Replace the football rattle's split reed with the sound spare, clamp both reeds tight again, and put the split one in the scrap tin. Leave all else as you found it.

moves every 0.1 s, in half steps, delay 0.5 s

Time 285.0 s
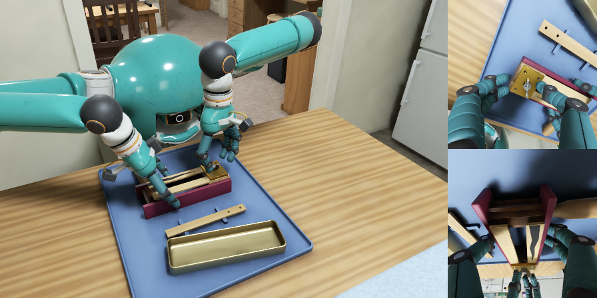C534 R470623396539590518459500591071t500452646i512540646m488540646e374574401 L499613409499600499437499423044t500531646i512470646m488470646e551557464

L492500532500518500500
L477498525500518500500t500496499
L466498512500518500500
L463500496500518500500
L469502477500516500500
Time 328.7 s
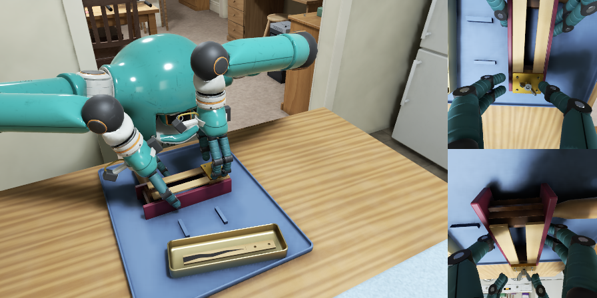C534 R470624396539591517459500591071t500451645i512540646m488540646e374574400 L496612405500600500457500590054t500536645i512465647m488465646e548566457

L517502464500486500500
L499500462499486498500
L485500469499486498500t500497500
L471502478500486500500
L464502494500486500500t500497500
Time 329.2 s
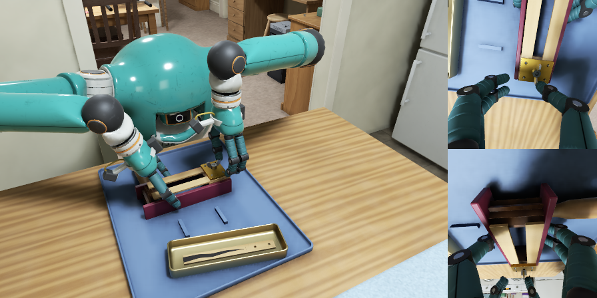C534 R470624396539591517459500591071t500451645i512540646m488540646e374574400 L504612403499600500448500585045t500533646i512471647m488470647e552566460

L462500511500486500500
L472500529500486500500
L486502539500486500500t500502500
L504502541500486500500t500503500
L520500538500486500500t500504500
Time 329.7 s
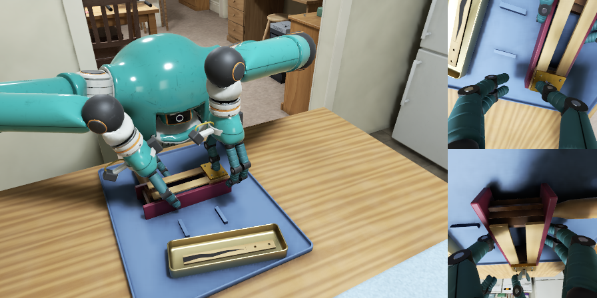C534 R470624396538591517459500591071t500451645i512540646m488540646e374574400 L500612397500600500437500578042t500529646i512470647m488469647e545566455

L535500526501486502500
L543500513501486502500t500503500e531494521
L540502494502488499500
L534500477500488500500
L520502466500486500500t500497500
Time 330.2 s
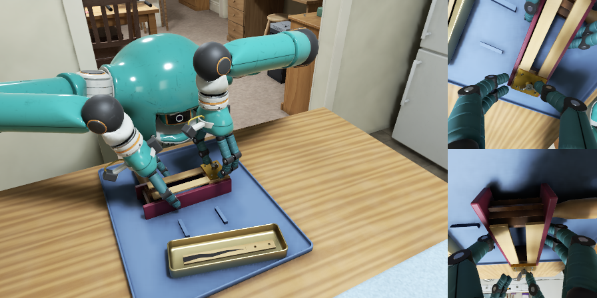C534 R470624396539591517459500591071t500451645i512540646m488540646e374574400 L498612406500600499427501568043t500530645i512470647m488469647e550564459

L504502463500484500500t500496499
L484500467500486500500t500495499
L472500476500486500500t500495499
L464500494500486500500
L462502511500486500500
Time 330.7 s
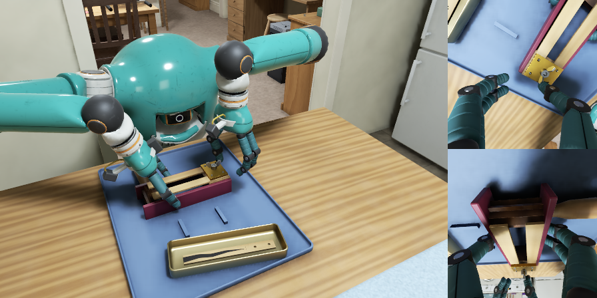C534 R470624396539591517459500591071t500451645i512540646m488540646e374574400 L507612404499600500419500558048t500535646i512470647m488469647e554565461

L469500526500486500500
L481500536500486500500t500503501
L500500542500486500500t500504501
L516500541500486500500t500505502
L531500529500486500500t500504501
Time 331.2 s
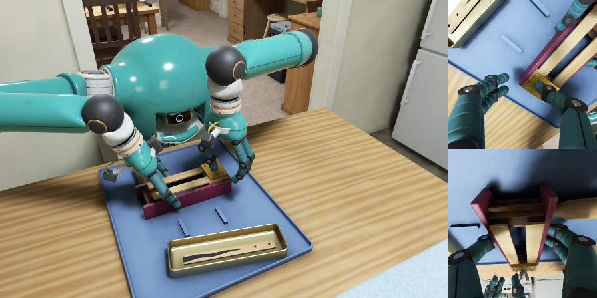C534 R470624396538591517459500591071t500451645i512540646m488540646e374574400 L500613400500600500412500547040t500527644i512470647m488469647e547564457

L539502514500486500500t500502501
L541502496502486499500e518496515
L536502481502488499500
L521500469500486500500t500497499
L506502464500486500500t500496499
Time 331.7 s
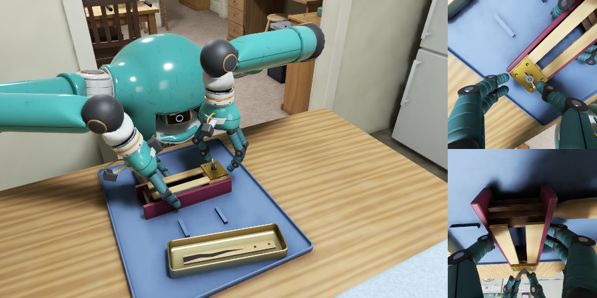C534 R470624397539591517459500591071t500451645i512540646m488540646e374574400 L501612410500600499406500534046t500533646i512470647m488469647e554562462

L486500467500486500500t500496499
L470500475500486500500t500497499
R500506500 L463500490500486500500
L460502508500486500500
L466502525500486500500
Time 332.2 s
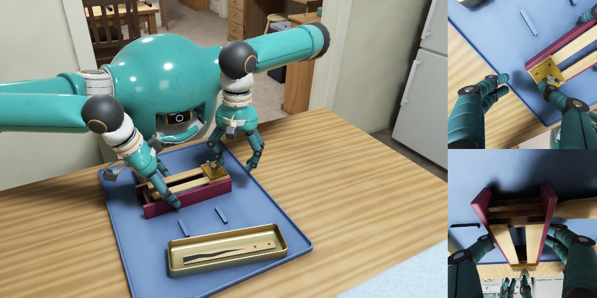C534 R470624396538591517459500591071t500451645i512540646m488540646e374574400 L508613405500600500402500522046t500533646i512470647m488469647e555563463

L477502538500486500500t500504501
L496500542500486500500
L514500540500486500500t500504501
L528500531500486500500t500503501
L538500518500486500500t500501500
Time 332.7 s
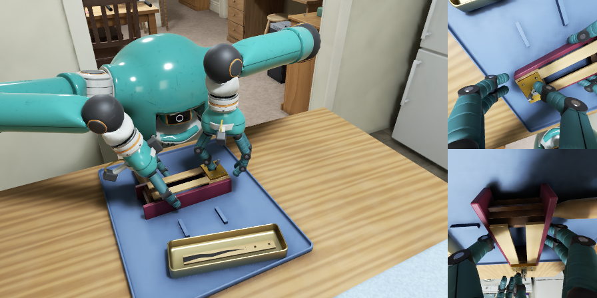C534 R470624396539591517459500591071t500451645i512540646m488540646e374574400 L499613404500600500400500508040t500527644i512470647m488469647e549562460

L540500499502488499500t500499500e519496517
L535502484502488499500t500497500
L522502471500486500500t500496499
L508502463500484500500t500495499
L489500463500484500500t500495499
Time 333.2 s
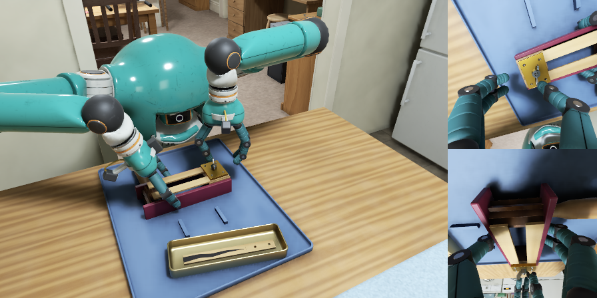C534 R470624396539591517459500591071t500451645i512540646m488540646e374574400 L503613413500600499400500495048t500535646i512470647m488469647e557560466

L472500474500486500500
L463502490500486500500
L459502504500486500500
L465502521500486500500t500504501
L474502535500486500500t500505501
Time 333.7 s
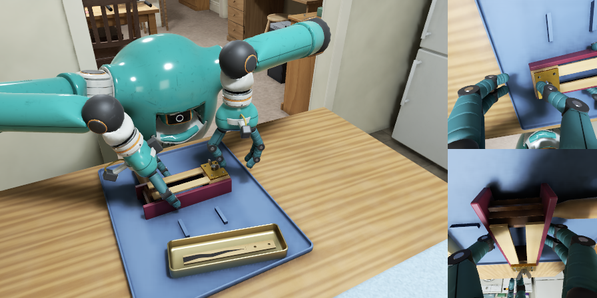C534 R470624396538591517459500591071t500451645i512540646m488540646e374574400 L507613406500600500402500481042t500529645i512470647m488469647e554561464

L491500541500486500500t500505501
L504500541500488500500t500504501
L497500529
L485500512e492488503
L481500490t500498500e480494490
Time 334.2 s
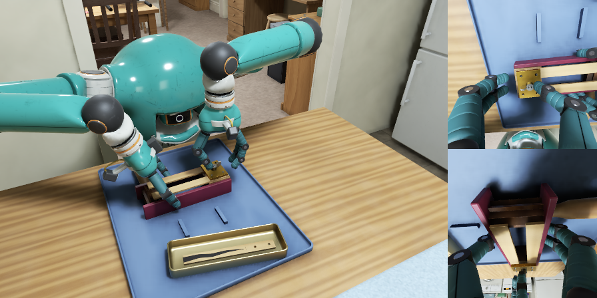C534 R470624396539591517458500591071t500452645i512540646m488540646e374574400 L498613409500600500405500468042t500529645i512470647m488469647e551559462

L486502471t500498499
L494504464
L501502466
L503502478
hold
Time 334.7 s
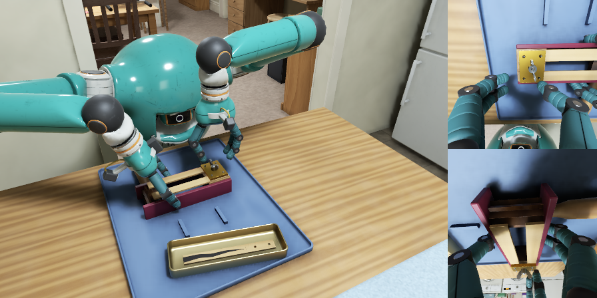C534 R470624396539591517459500591071t500451645i512540646m488540646e374574400 L496613414500600500407500463046t500533646i512470647m488469647e551557464

hold
hold
hold
L500500500500492500500t500495500i500506499m500506499
L498498501500484500500
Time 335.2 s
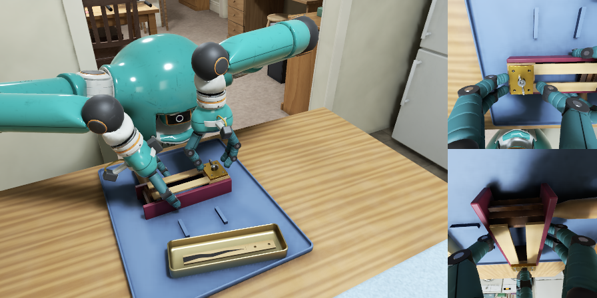C534 R470624396539591517459500591071t500451645i512540646m488540646e374574400 L495614408500600500407500463044t500531645i512470647m488469647e548559461

L500498500500482500500m500505500
L500500500500482500500t500496500i500505500m500504500
L500502500500482500500t500496500i500504500m500504500
L500500500500484500500t500496500i500504500m500505500
L502500499500484500500t500496500i500505500m500505500
L502500499500486500500t500496500m500504500
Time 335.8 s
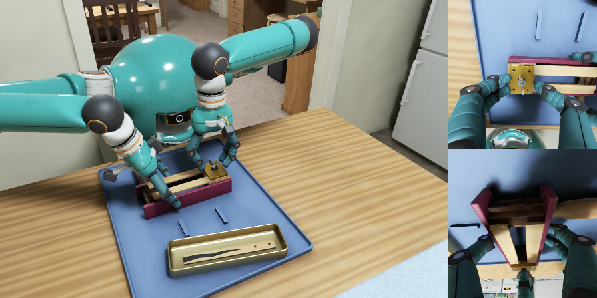C534 R470624396539591517459500591071t500451645i512540646m488540646e374574400 L495613408500600500411500455035t500527645i512475646m488474646e548558461

L499500498500492500500t500496500i500504500m500505500
Lt500496500i500504500m500505500
Lt500496500i500504500
Lt500496500i500504500m500505500
Lt500496500i500505500m500505500
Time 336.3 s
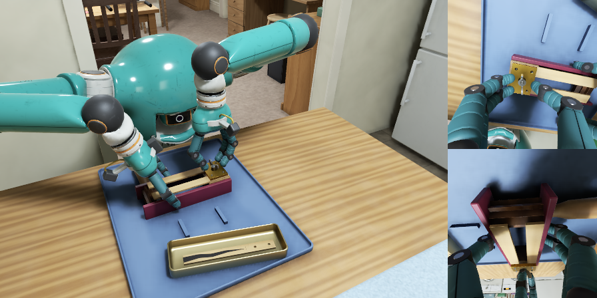C534 R470624396539591517459500591071t500451645i512540646m488540646e374574400 L495614408500600500419500441024t500522645i512481646m488480646e547557461

Lt500496500
Lt500496500i500505500m500505500
L500500500500506500500t500496500i500505500m500505500
L500500500500534500500t500496500i500505500m500505500
L500502500500564500500t500496500i500500499m500505500
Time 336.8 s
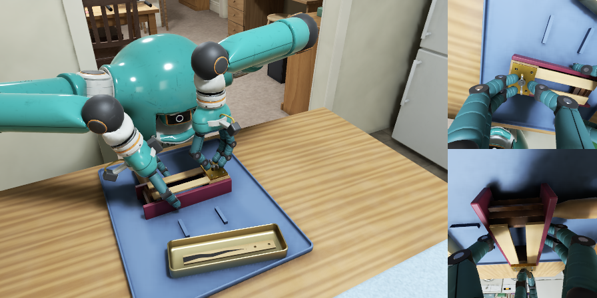C534 R470624396539591517459500591071t500451645i512540646m488540646e374574400 L495613408500600499420500441012t500516645i512487646m488487646e547557461

L500502500500578500500t500496500i500500499m500504500e502512493
L500502500500582500500t500496500m500503500
L500502500500582500500t500495498i500507498m500504498
L500502500500582500500t500486492i500516494m500511494
L500502500500582500500t500478486i500523489m500518489e502512495
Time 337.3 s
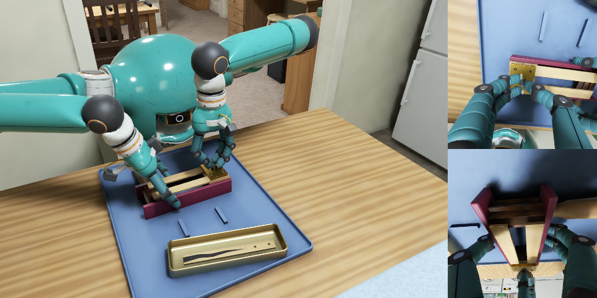C534 R470624396539591517459500591071t500451645i512540646m488540646e374574400 L495613408500600500407500462002t500510645i512490647m488493647e548559461

L498500501500582500500t500477486i500523489m500520489
L498500501500580500500i500523489
L498500501500580500500m500518490
L498500501498582501500
L496500501497582499500e501508497
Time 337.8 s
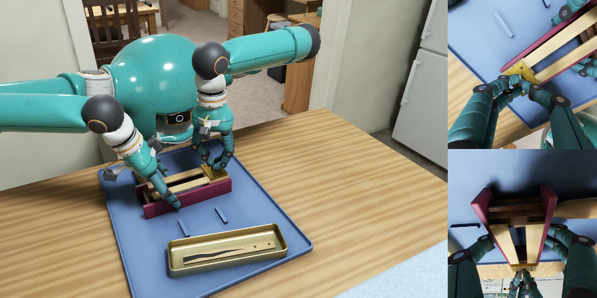C534 R470624396538591517459500591071t500452645i512540646m488540646e374574400 L496614408500600500408500538000t500505644i512490647m488496646e549563459

L496500501499582498500
L496500501500578500500
L499500503500548500500
hold
L497500503500504500500
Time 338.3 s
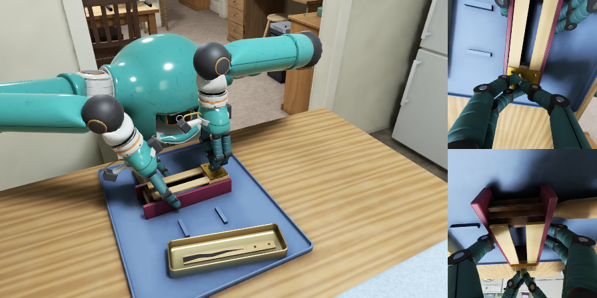C534 R470624396538591517458500591071t500452645i512540646m488540646e374574400 L496614408500600500460500592000t500505644i512490647m488496646e550567458

hold
hold
Rt500516499i500487499m500487499 Lt500489494i500513495m500509496
Rt500500501i500499500m500500501 Lt500499500i500501500m500501500
Rt500498500i500501500m500501500 Lt500502500i500499500m500498500
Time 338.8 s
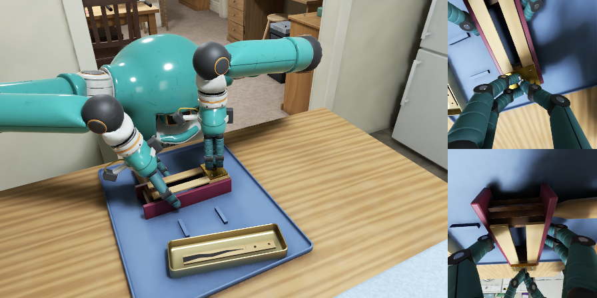C534 R470624397539591517458500591071t500452645i512540646m488540646e374574400 L496614408500600500496500600000t500505644i512489647m488497645e550569457

Rt500497500i500502500m500502500 Lt500503500i500498499m500497499
Rt500497500i500503500m500503500 L498502501t500505500i500497499m500497499
Rt500493500i500511500m500510500 Lt500510501i500494499m500490500
Rt500486500i500520500m500519500 Lt500521501i500485499m500479500
Rt500488500i500521500m500521499 Lt500524502i500479499m500476501
Rt500490500 Li500485500
Rm500507500 Li500492500
Rt500498500i500502500m500502500
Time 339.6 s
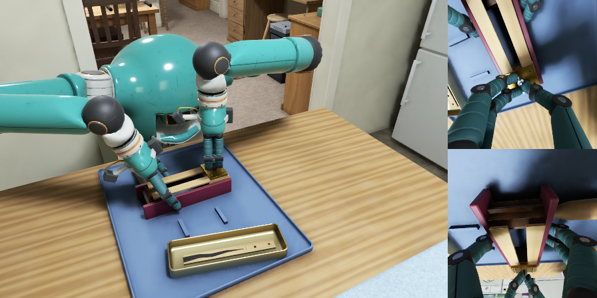C534 R470624396538591517459500591079t500448646i512543646m488544647e374575400 L496614408500600500496500600003t500509644i512485647m488493645e550569457

Lm500498500
hold
hold
hold
hold
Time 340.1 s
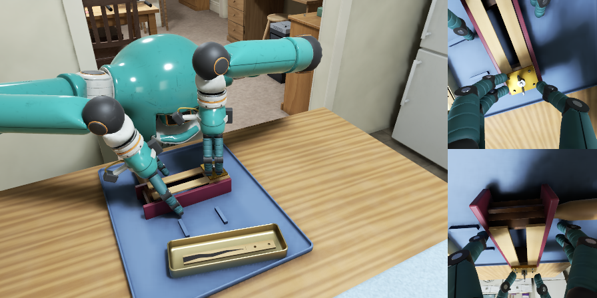C534 R470624396538591517459500591115t500433646i512565647m488566646e374575400 L495614408500600500496500600048t500533646i512467647m488469646e550569457

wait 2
L500494500
L500484500
R497496499 L499470503
R495486498 L499458509
R491472493 L497454522
R483456489 L493460541
R478442491 L488466557e515470524
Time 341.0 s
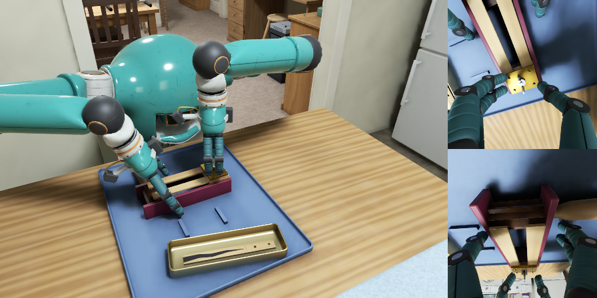C534 R470624396538591517459500591115t500433646i512566647m488565647e374575400 L496612408500600500496500600050t500534646i512467647m488467646e550568458

R475438494 L487466572
R470436504 L487466577
R463434515 L487470570
R461436522 L489476555
R463446528 L494484538
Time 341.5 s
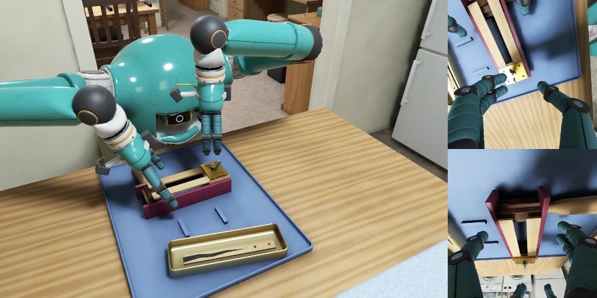C534 R466615395538591517459500591115t500433646i512566647m488565647e372573402 L494601417500600500496500600050t500534646i512467647m488467646e551561461

R469460526 L497490520
R479474518
R491486510
hold
R500500500
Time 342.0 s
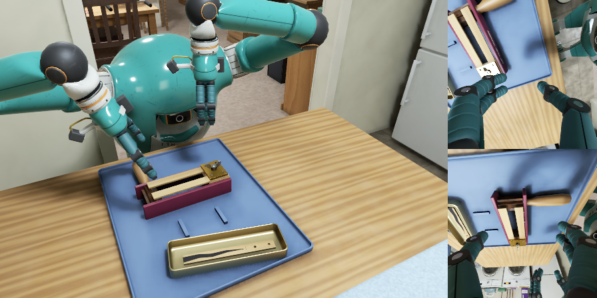C534 R457598399539591517459500591115t500433646i512566647m488565647e366570407 L491594433500600499496501600050t500534646i512467647m488467646e555556467

hold
hold
hold
hold
hold
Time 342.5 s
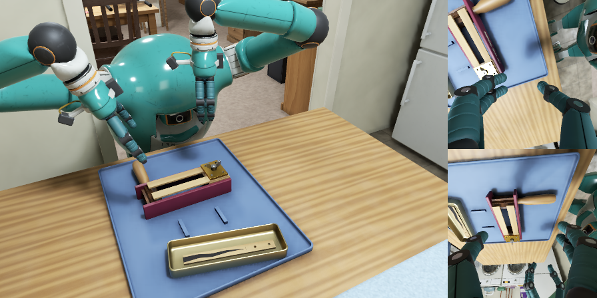C534 R454594402538591517459500591115t500433646i512566647m488565647e364570408 L491593434500600500496500600050t500534646i512467647m488467646e555556467

hold
hold
hold
hold
hold
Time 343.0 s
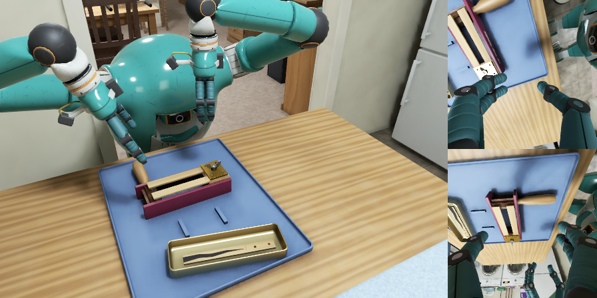C534 R454594402538591517459500591115t500433646i512566647m488565647e364570408 L491593434500600500496500600050t500534646i512467647m488467646e555556467

hold
hold
hold
hold
hold
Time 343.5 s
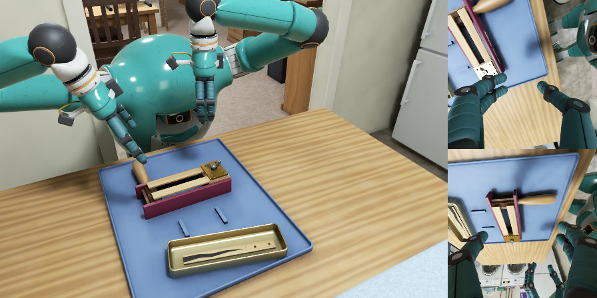C534 R454594402538591517459500591115t500433646i512566647m488565647e364570408 L491593434500600500496500600050t500534646i512467647m488467646e555556467

done
